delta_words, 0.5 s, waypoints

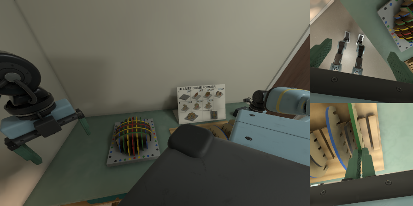R 580 491 470, 0 100 0, 99 0 17, 5. L -261 266 181, 0 100 0, 66 0 75, 110. Base. Head -49 34. Camera 624, 0 56 83, 100 0 0

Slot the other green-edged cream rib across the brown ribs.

R left 12 up 144 near 2 close 5 L right 0 B500500500
